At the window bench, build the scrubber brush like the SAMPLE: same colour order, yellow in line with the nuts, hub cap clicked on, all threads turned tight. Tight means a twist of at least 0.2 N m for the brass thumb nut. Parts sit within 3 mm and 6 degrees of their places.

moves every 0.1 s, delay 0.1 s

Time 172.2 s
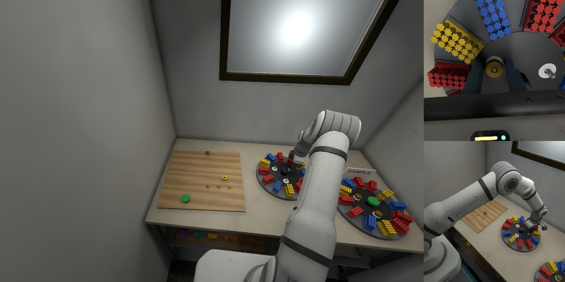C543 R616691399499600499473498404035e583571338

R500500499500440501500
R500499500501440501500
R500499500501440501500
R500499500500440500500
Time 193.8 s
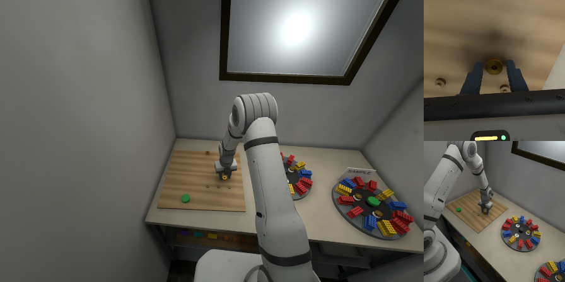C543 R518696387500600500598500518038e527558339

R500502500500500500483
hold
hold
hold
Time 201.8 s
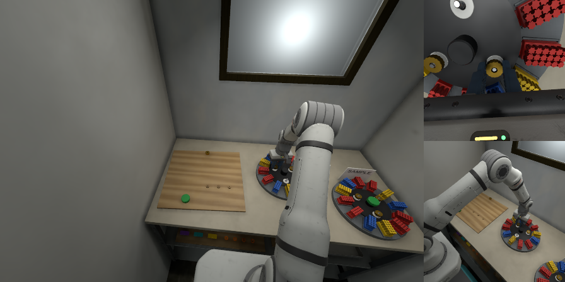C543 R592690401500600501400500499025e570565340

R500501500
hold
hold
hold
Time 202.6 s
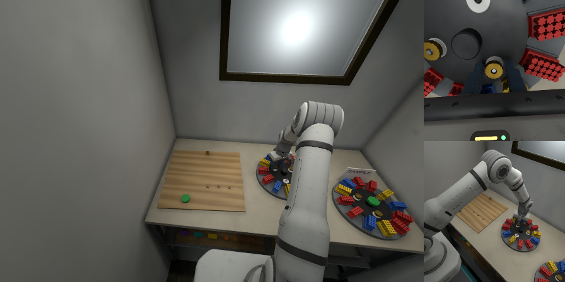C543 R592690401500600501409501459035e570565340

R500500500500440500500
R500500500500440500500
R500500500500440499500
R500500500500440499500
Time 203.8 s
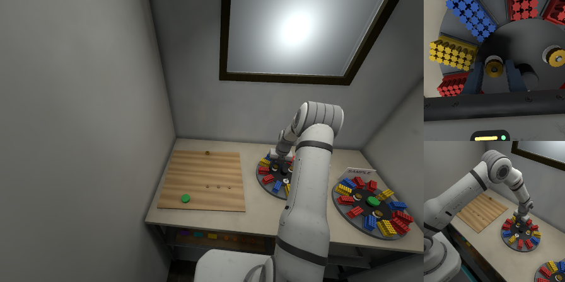C543 R592690401500600500600500493035e570565340

R500499500500440500500
R500500500500440500500
R500500500500440499500
R500500499500440499500
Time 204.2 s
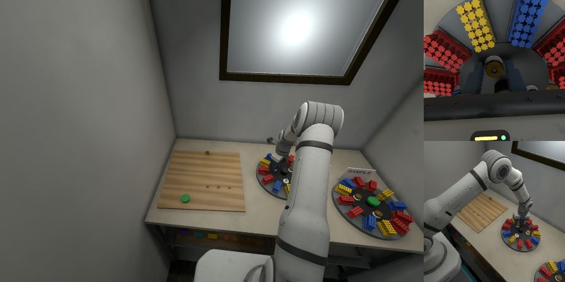C543 R592690401500600501569499573035e570565340

R500499500500440499500
R500499500500440500500
R500500500500440500500
R500500500500442499500
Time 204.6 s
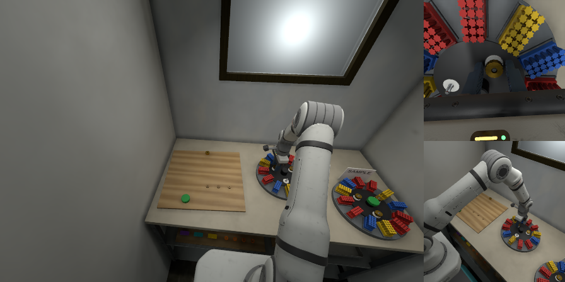C543 R592690401500600501487499599035e570565340

R500500500500453499500
R500500500500468500485
R500500500500483500500
hold
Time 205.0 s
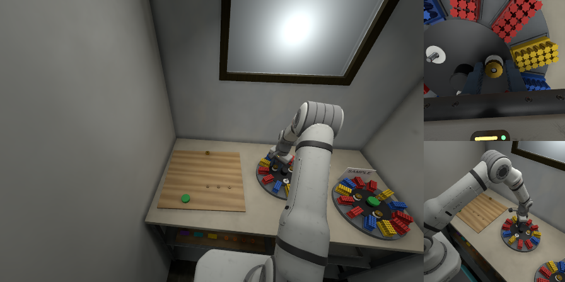C543 R592690401500600501433499574034e570565340

hold
hold
hold
R499499500500500500492
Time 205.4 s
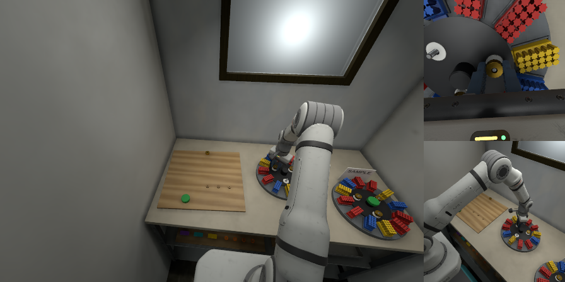C543 R592690401500600501431500573025e570565340

hold
hold
R499499500500525500500
R499499500500550501500
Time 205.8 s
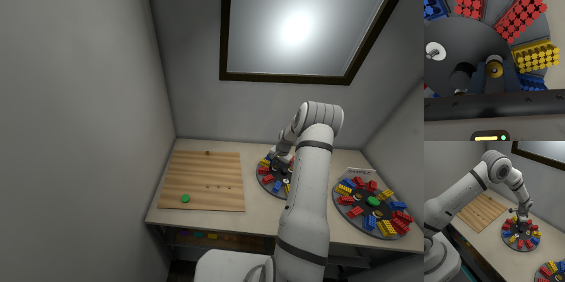C543 R592690401500600501434500575025e570565340

R499499500500561501500
R499499500500562501500
R499499500500562501500
R499499500501562501500
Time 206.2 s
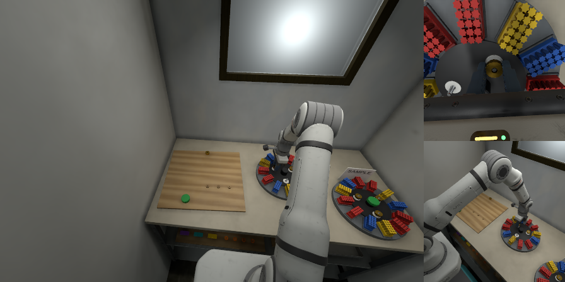C543 R592690401501600501515499599025e570565340

R499499500501561500500
R499499500500561501500
R499499500501561501500
R499499500501562500500
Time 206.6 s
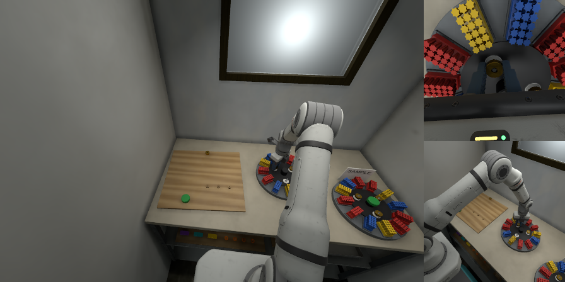C543 R592691401501600500587499550025e570565340

R499499500500561501500
R499499500501561501500
R499499500501561501500
R499499500500561501500
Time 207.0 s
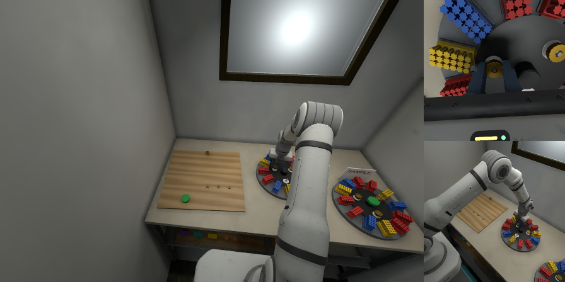C543 R592691401501600501593499463025e570565340

R499499500500561501500
R499499500501561501500
R499499500501561501500
R499499500501561501500
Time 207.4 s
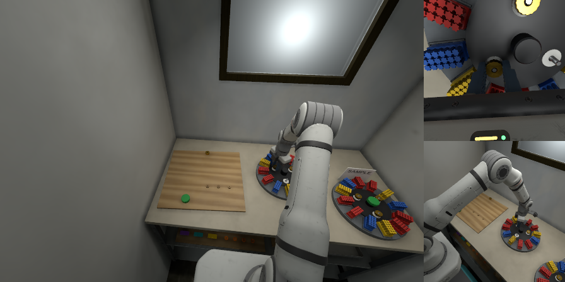C543 R592691401501600500529500404025e570565340

R499499500501561501500
R499499500501562501500
R499499500501562501500
R499499500501561500500
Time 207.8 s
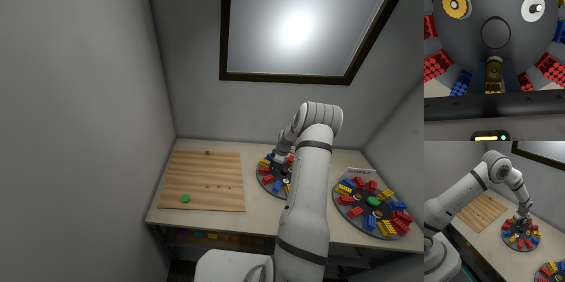C543 R592691401500600500443500418025e570565340

R499500500501561500500
R499500500501559500500
R499499500501547500500
R499499500501533500510
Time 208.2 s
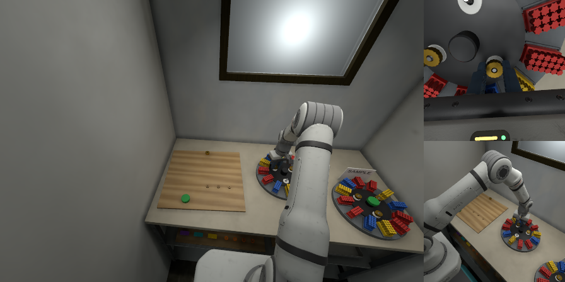C543 R592691401500600500401500490025e570565340

R499499500501518500500
hold
hold
hold
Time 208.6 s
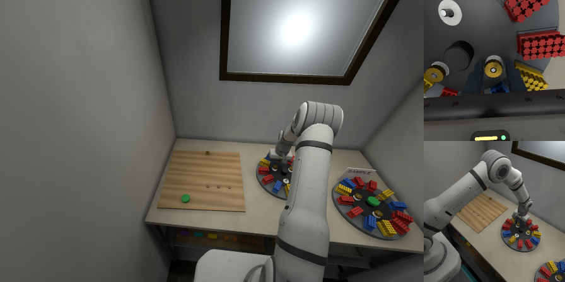C543 R592690401501600501401500512035e570565340

hold
R501500500500476500500
R501500500500451500500
R500500500499441500500
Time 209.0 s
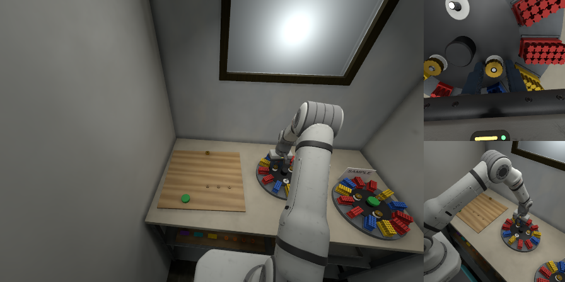C543 R592691401500600501401500488035e570565340

R500500499499440500500
R500500500500440500500
R500500500500440500500
R500499500500440499500
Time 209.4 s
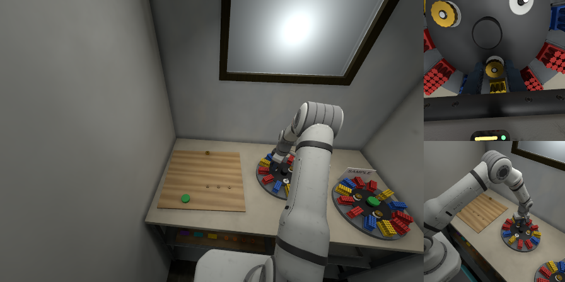C543 R592691401500600501446500416035e570565340

R500499500500440499500
R500499500500440500500
R500500499500440500500
R500500499500440500500
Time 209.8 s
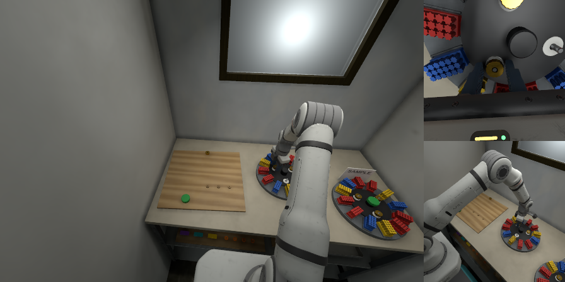C543 R592690401500600501530501405035e570565340

R500500500500440499500
R500500500500440499500
R499500500499440500500
R500500500499440500500
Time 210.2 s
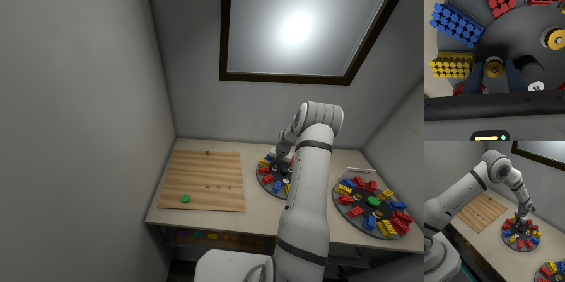C543 R592691401500600501593500463035e570565340

R500500500500440499500
R500499500500440499500
R500499499500440500500
R500500500500440500500
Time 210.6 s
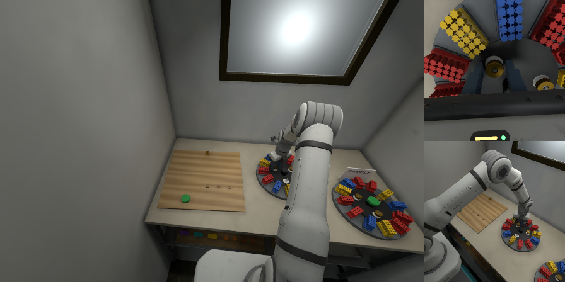C543 R592690401501600501587499548035e570565340

R500500500500440500500
R500500500500440499500
R500500499500440499500
R500499500500440500500
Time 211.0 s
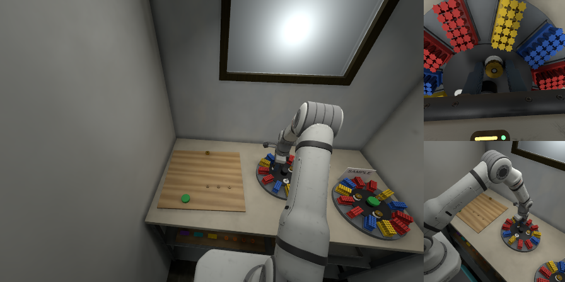C543 R592691401501600501518499598035e570565340

R500499500500442500500
R500500500500453499500
R500500500500467499485
R500500500500483500500
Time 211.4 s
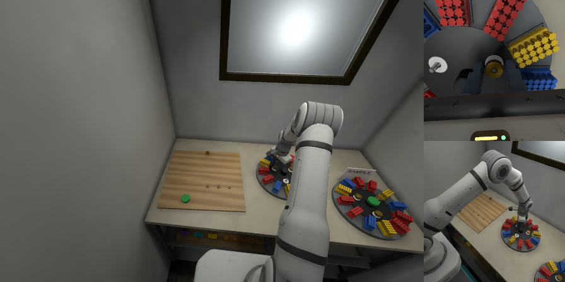C543 R592691401501600501446500584035e570565340

hold
hold
hold
hold
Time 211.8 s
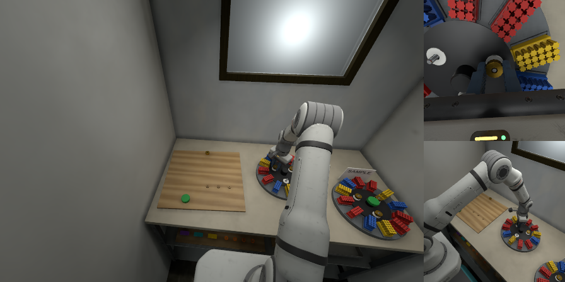C543 R592691401500600501438500579025e570565340

R499499500500500500492
hold
hold
R500499500500525500500
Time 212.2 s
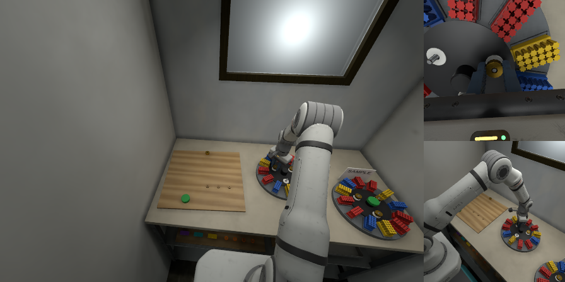C543 R592691401501600501438500579025e570565340

R500499500500549501500
R500499500501559501500
R500499500501560500500
R500500500500560500500
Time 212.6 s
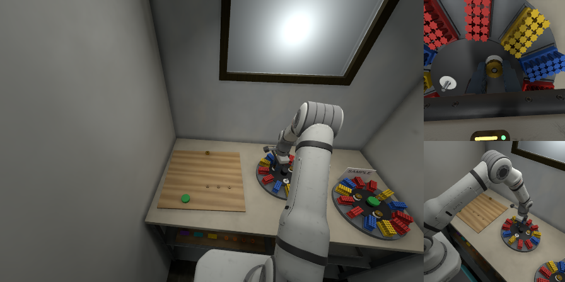C543 R592691401500600501501499600025e570565340

R500500500501560501500
R500500500501560501500
R500500500500560500500
R500499500500560500500
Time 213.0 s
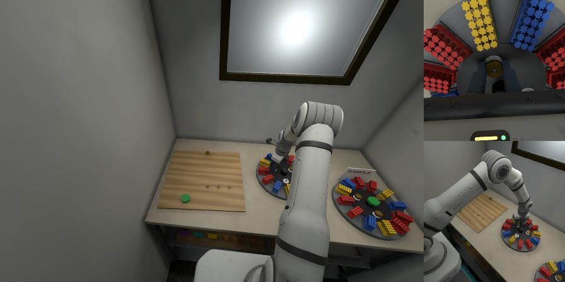C543 R592691401501600501578499563025e570565340

R500499500501560501500
R499499500501560501500
R499499500500560501500
R499499500500560501500
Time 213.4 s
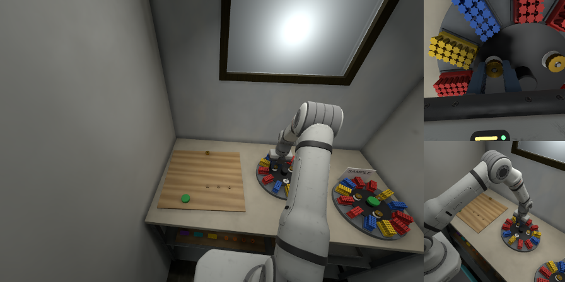C543 R592691401501600501598499480025e570565340

R499499500501560501500
R499499500501560501500
R499500500501560501500
R499500500501560501500
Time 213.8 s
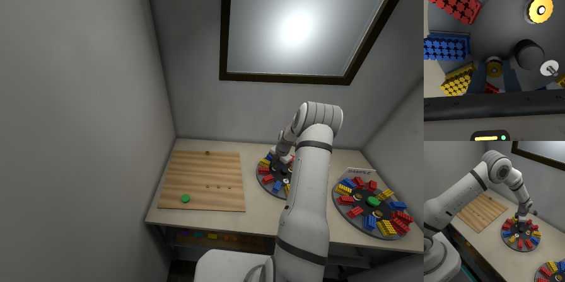C543 R592691401501600500547500412025e570565340

R499500500501560501500
R499500500501560501500
R499500500501560501500
R499500500501560501500
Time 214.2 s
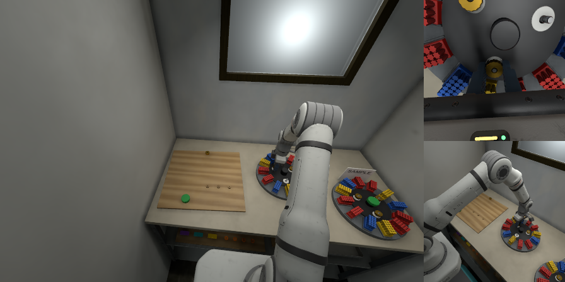C543 R592691401501600500462500408025e570566340

R499500500501560501500
R499500500501560501500
R499500500501558501500
R499500500500547500500
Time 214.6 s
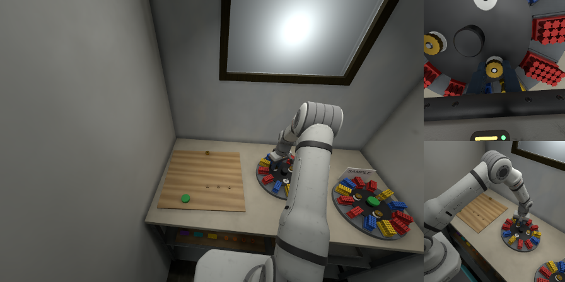C543 R592691401500600501404500471025e570565340

R499499500500533500510
R499499500500517500500
R500500500500506500500
hold
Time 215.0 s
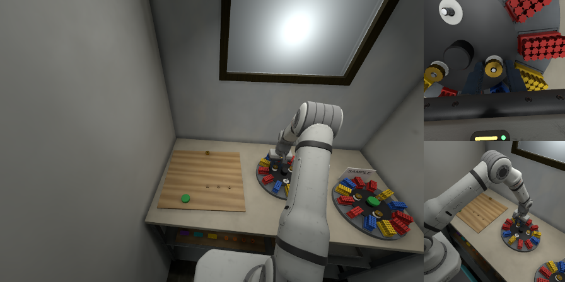C543 R592691401501600501401500511035e570565340

hold
hold
R500499500500475500500
R500499500500451500500
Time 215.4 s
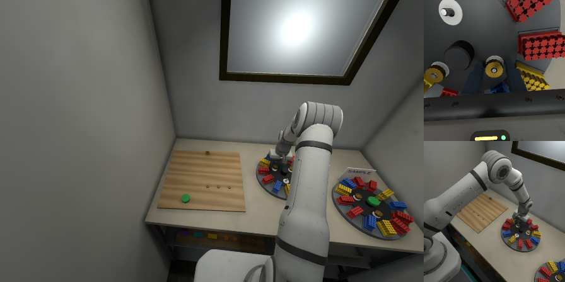C543 R592691401500600501400500508035e570566340

R500500500500441500500
R500500499500440500500
R500500499500440500500
R500499500500440500500
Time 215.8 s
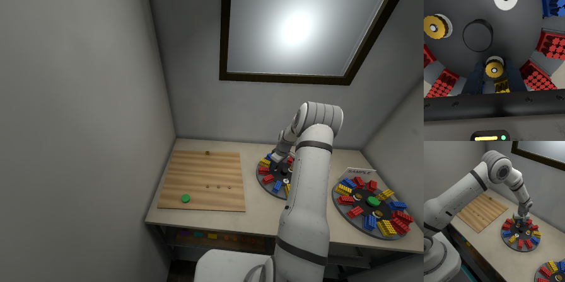C543 R592691401500600501429501429035e570566340

R500499500500440499500
R500500500500440499500
R499500500500440500500
R500500500500440500500
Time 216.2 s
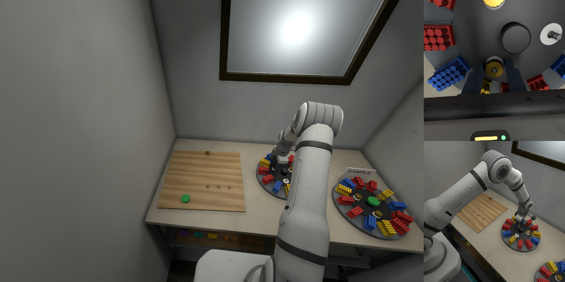C543 R592691401500600501509501400035e570565340

R500500499500440499500
R500500499500440499500
R500499500499440499500
R500499500499440500500
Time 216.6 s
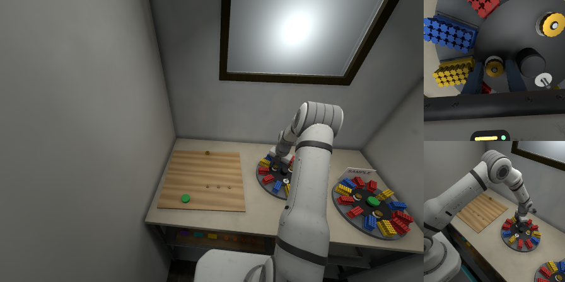C543 R592691401500600501583500444035e570565340

R500500500500440500500
R500500500500440500500
R500500500500440499500
R500500500500440499500
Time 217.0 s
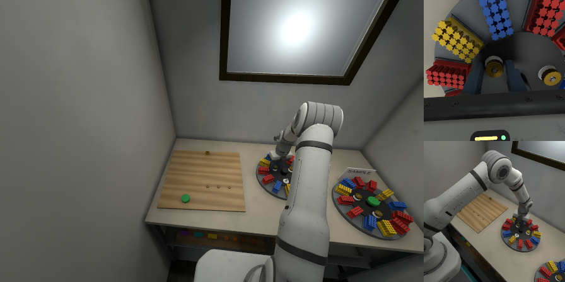C543 R592691401500600501596500529035e570565340

R500500500500440499500
R500499500500440500500
R500499500500440500500
R500500499500440499500
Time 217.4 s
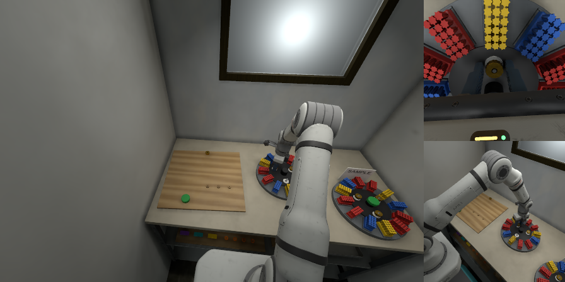C543 R592691401500600501539499592035e570565340

R500500499500440499500
R500500500500442500500
R500499500500454500500
R500500500500468500485
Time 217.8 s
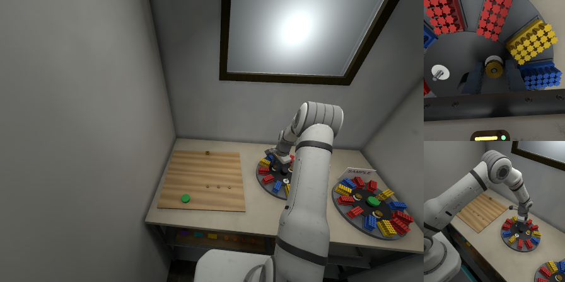C543 R592691401500600501456499590035e570565340

R500500500500483499500
R500500500500494500500
R500499500500499500500
hold
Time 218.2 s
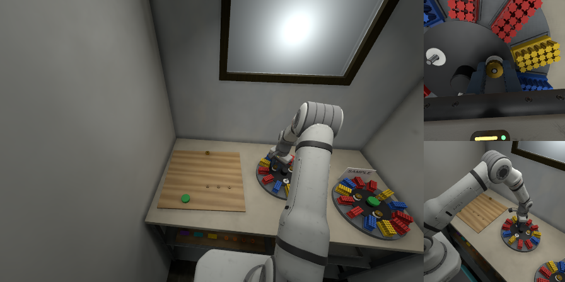C543 R592691401500600501438499578025e570565340

hold
R500499500500500500492
hold
hold
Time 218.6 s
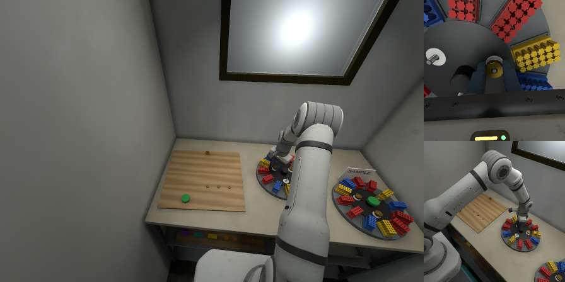C543 R592691401500600501438500578025e570565340

hold
hold
hold
R500498500
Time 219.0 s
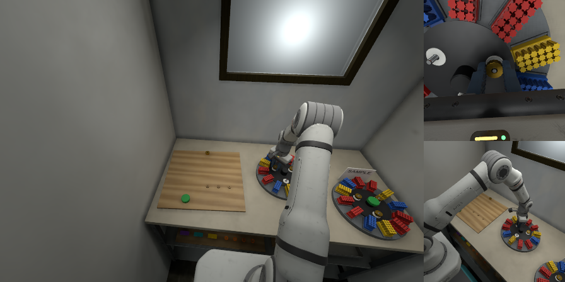C543 R592691401500600501438500578025e570565340

hold
hold
R500498500500525500500
R500498500500549500500
